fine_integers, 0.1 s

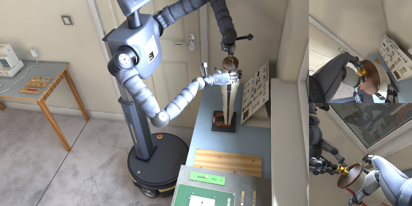R 508 166 486, 4 98 -20, 100 -4 0, 96, tips 15 -23 117, 21 117 118, 4 118 118, -13 118 114, -28 114 95. L 509 208 549, 2 1 -100, 30 -95 0, 21, tips 15 -29 124, 24 -65 125, 6 -65 125, -10 -43 56, -22 -42 50. Base. Camera 831 -1106 1477, -42 61 -68, 88 44 -15
50806,16577,48614,-13898,-13322,-11342,9600,1518,-2315,11659,2106,11659,11779,357,11755,11819,-1257,11840,11443,-2770,11378,9528,50885,20849,54916,-30989,-4805,-334,2140,1516,-2869,12390,2350,-6478,12515,621,-6541,12467,-1010,-4346,5564,-2174,-4176,5036,0,0,0

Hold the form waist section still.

50895,18514,48126,-13925,-13322,-11349,9600,1511,-2333,11648,2100,11669,11734,358,11759,11812,-1249,11797,11485,-2794,11492,9421,50817,20905,54491,-30992,-4806,-319,671,1593,-4029,12075,2262,-5856,12389,600,-5983,12274,-1041,-4287,5583,-2133,-4176,5037,-2,2,0
